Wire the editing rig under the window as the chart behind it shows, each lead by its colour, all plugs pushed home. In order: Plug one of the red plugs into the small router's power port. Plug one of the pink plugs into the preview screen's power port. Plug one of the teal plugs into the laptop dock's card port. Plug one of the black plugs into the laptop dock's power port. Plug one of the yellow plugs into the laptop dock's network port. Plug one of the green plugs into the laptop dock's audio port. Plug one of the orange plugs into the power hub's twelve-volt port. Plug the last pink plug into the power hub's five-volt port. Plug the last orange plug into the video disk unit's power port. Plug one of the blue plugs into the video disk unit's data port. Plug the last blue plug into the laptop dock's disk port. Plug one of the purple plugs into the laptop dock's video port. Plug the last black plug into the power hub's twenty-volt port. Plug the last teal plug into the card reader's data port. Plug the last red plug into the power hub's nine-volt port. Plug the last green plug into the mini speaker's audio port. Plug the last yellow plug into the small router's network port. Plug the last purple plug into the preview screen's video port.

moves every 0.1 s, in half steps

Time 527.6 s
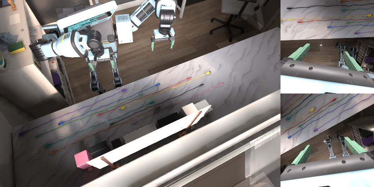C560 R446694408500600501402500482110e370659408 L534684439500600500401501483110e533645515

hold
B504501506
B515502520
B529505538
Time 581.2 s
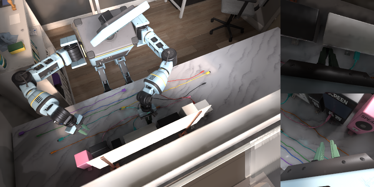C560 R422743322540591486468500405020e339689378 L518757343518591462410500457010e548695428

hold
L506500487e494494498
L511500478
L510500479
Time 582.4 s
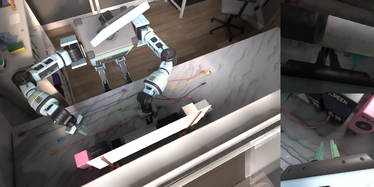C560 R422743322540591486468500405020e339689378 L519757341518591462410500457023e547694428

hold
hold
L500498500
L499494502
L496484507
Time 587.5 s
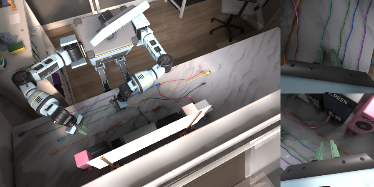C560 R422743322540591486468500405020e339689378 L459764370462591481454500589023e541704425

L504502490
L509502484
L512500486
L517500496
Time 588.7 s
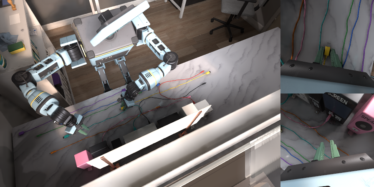C560 R422743322540591486468500405020e339689378 L471764373462591481454500589023e551704430

hold
hold
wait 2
L503504500500500500477
hold
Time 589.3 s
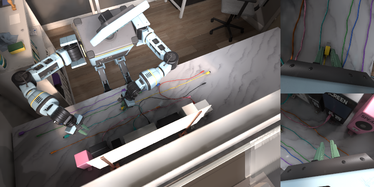C560 R422743322540591486468500405020e339688378 L471764373462590480454500589017e551704431

hold
hold
L502502501
L502496501
L501484498
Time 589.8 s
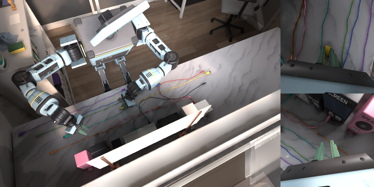C560 R422743322540591486468500405020e339689378 L471764373462590481454500589014e552704431

L500460497500498500500
L503444497500494500500
L509444492500486500500
L520456486500474500500e506464505
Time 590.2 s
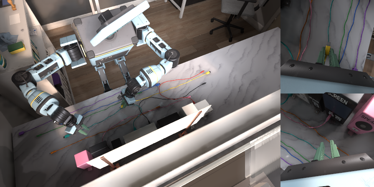C560 R422743322540591486468500405020e339688378 L472754372463590478450500586014e553699432

L530474478500458500500e509470508
L536490473500448500500e508480507
L540498472502444501500e502480504
L543498471500442500500e499480502
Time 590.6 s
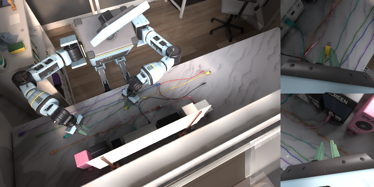C560 R422743322540591486468500405020e339688378 L480751367473590467422499563014e554693433

L545498470500442500500
L543502471500442500500
L543496471498440499500
L544500474501440498500
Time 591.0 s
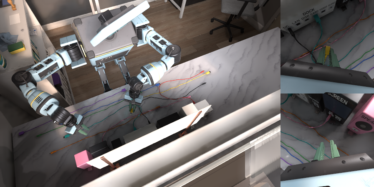C560 R422743322540591486468500405020e339689378 L490750360490590458403500523014e553691432

L544500474500442500500e485490490
L544500474500442500500e481486489
Re500500500 L544498474500444500500
L542500473500448500500
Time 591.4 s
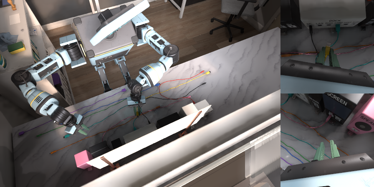C560 R422742322540590486468499405020e339688378 L499750354508590458402500480014e549689430

L536512473500458500500
L529510470498470499500
L522518471500484500500e481508486
L514516475
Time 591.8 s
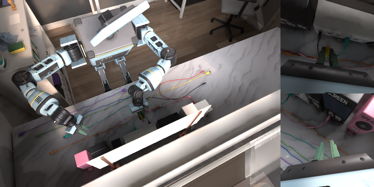C560 R422743322540591486468500405020e339689378 L506753348518591462410500457014e545692427

L506508484
L502504494
hold
hold
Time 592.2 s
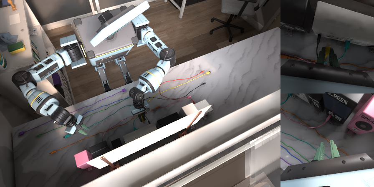C560 R422743322540591486468500405020e339689378 L507754346518591461410499457014e545692427

hold
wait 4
L504508493
L506516487
L506518484501500498500
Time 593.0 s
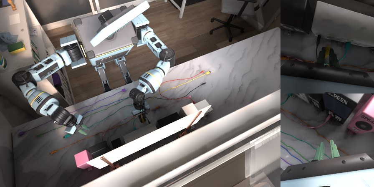C560 R422743322540591486468500405020e339689378 L507756345517591462410499457014e544694426

L507516485
L506510487498498499500
L506504487
L507500485500500500500
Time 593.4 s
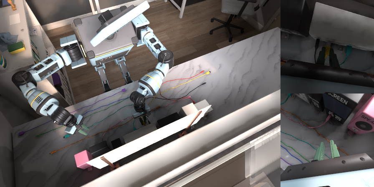C560 R422743322540591486468500405020e339689378 L509758342519590462410500457014e542696425

L507500485
L505500488
hold
hold
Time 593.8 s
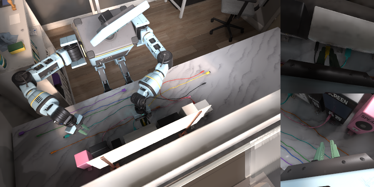C560 R422743322540591486468500405020e339689378 L510758340518591462410500457014e541696424

hold
L506500487
L510500477
L510500477
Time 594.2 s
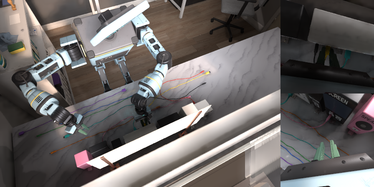C560 R422743323540591486468500405020e339689378 L510758338518591463410501457014e540697424

hold
L504500493
L501500498
L500500500
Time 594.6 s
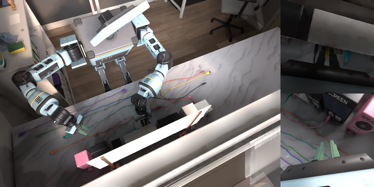C560 R422743322540591486468500405020e339689378 L510758338518591462410500457014e540697424

hold
hold
L498500499500500500510
L498500499500500500508
hold
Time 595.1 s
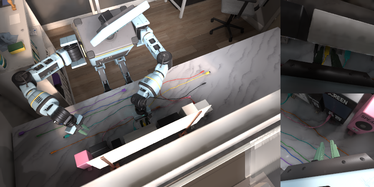C560 R422743322540591486468500405020e339689378 L510758338519591462410500457023e540697424

hold
R503500503 L502498501
R508500507500498500500 L502496501
R523500522500492500500 L498486506e502484501
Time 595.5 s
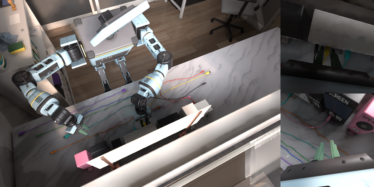C560 R422743323540591487469500405020e339689378 L510757339519591462410500457022e540697424

R543502545500486500500 L491472516
R561502564500482500500 L492462530
R576504577500478500500e527486484 L495458549
R583504585500476500500e540480479 L514462560
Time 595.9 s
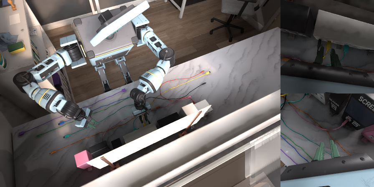C560 R435744336541591492481500402020e343687375 L509750345519590462410500457022e545691427

R586502587500476500500 L544474565
R584502586501476498500 L573484566e577480564
R584504586501476498500 L590490567e582484574
R583504588502476501500 L597494568e578494581
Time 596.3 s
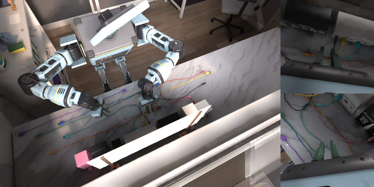C560 R453744355543591499499500400020e355684369 L523745359519590461410500457022e560686440

R583504588502474501500 L598496567e573500587
R585502585501474498500 L598492567e565498590
R584506586501476498500 L597494568e558506592
R584504586500476500500 L589494562e547506589
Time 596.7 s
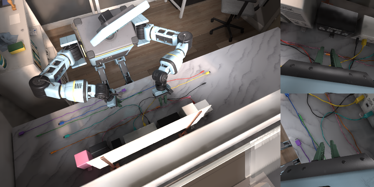C560 R472746374541591508518500402020e373681364 L544744374518590461410500457022e575687459

R581502586500476500500 L580494554500502500500e535506578
R583502585500476500500 L559496538e524504561
R583504585500476497500 L533498523
R577504580501476498500e600502510 L515498510
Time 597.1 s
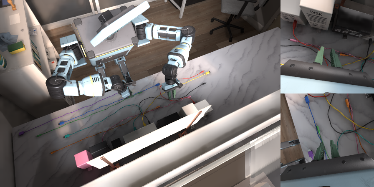C560 R490746393539591515536500407020e396680363 L557743383518590461409500458022e581688473

R567502569500480500500
R550502552498486499500
R529504531501492498500
R512500513501496498500
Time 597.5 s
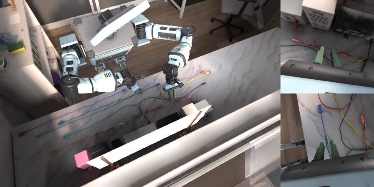C560 R501747405537591520546500411020e410681366 L557743383518590461409500458022e581687473

hold
L500500500
hold
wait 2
R513508500 L513500506
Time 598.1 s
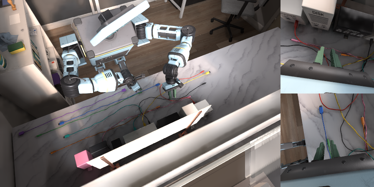C560 R501747405537591520547500412020e410681366 L557743383518590461409500458022e581687473

R527520502500502500500 L525500511
R547538507499504502500e548518512 L531500513
R560550507500506500500e562522517 L528500514
R547558507500506500500 L518500507
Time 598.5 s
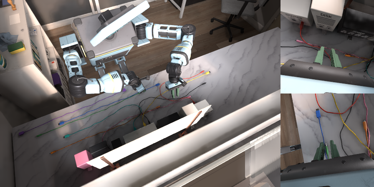C560 R511754406537591519545501410020e420685368 L563743386518590461409500458022e582689478

R524556503 L506500502
R508544499
R502528501
R498514506
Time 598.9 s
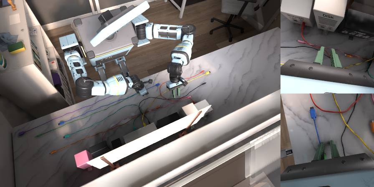C560 R514764406538591518543500410020e424691369 L564743386518590461409500458022e583689479

R495504512
R490504518
R487504521
R484504515
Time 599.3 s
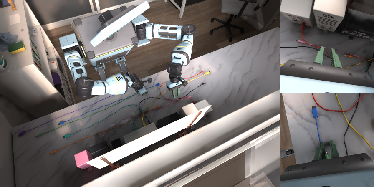C560 R513764409538591518543500410019e424690369 L564743386518590461409500458022e583689479

R480504504
R473504495e478490492
R468504488
R465504486
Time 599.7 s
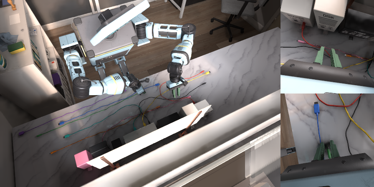C560 R508764408539590518543500410020e420689368 L564743386518590461409500458022e582688479

R468504485
R469506487
R475508489
R481508491
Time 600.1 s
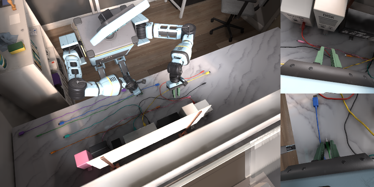C560 R504764406539590519543500410020e415689366 L564743386518590461409500458022e582688479

hold
hold
hold
hold
R497504497
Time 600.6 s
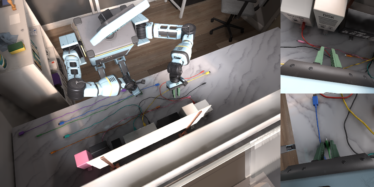C560 R503764406539590519543500410020e414689366 L564743386518590461409500458022e582688479

R500500497
R495500496
R491500495
R493502496
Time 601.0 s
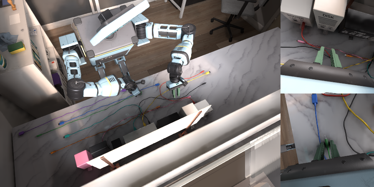C560 R502764405538591518543500410020e414689366 L564743386518590461409500458022e582688479

hold
hold
R498502499500500500480 L500500500500500500497
hold
hold
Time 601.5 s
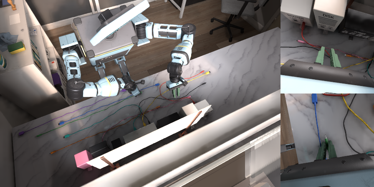C560 R502764405538591518543500410009e414689365 L564743386518590461409500458019e582688479

hold
R500500500 L498500499500498500500
R500494500 L497500497500496500500
R500478500 L493502496500486500500
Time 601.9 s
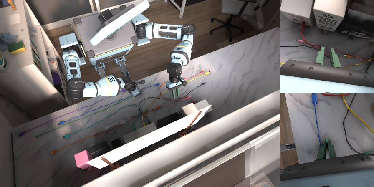C560 R501763405538591518543500410008e413688365 L563743386519590462411500455019e582688478

R501454498 L485502493500474500500
R496444489500508500500e485462503 L477502490500462500500
R490446472500518500500e473458501 L471504488500452500500
R481460452500532500500e464468498 L469504487501448498500
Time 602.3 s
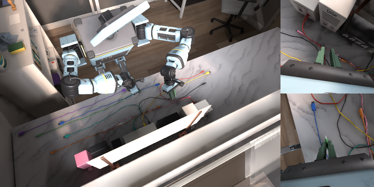C560 R500752401540591514534500406008e410682366 L558744384530590469428500430019e579688469

R475478431500546500500e456472496 L468504485500446500500
R469494417500554500500e453476496 L465506488502444501500
R464498413500556500500e454480498 L466504487500446500500
R462500412500558500500 L466504487500446500500
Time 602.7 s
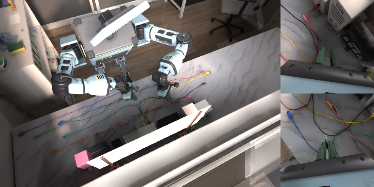C560 R493750383542591498494500400008e400676365 L551745381539591484462500407019e572686455

R464500410500560500500 L467506490500446500500e459498441
R464498410499560502500 L467504490500446500500e456496444
R462498412499558502500 L465504488500446500500
R462500412500558500500 L465504488500446500500
